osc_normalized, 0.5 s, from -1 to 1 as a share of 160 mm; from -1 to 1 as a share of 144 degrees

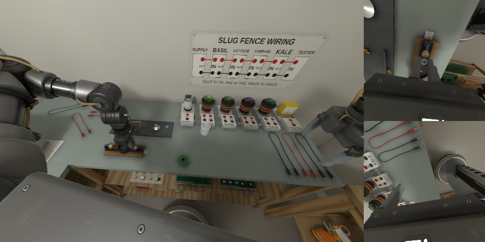R 428 -355 271, 0 0 -100, -100 -7 0, 110. L 375 344 79, 0 0 -100, -99 -17 0, 16. Base. Camera 126 19 616, 64 16 -75, 24 -97 0

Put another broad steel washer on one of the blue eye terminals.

[0.000, 0.000, 0.000, 0.000, 0.000, 0.000, -1.00, -0.004, -0.030, -0.020, 0.000, 0.000, 0.000, 0.77, 0.000, 0.000, 0.000]
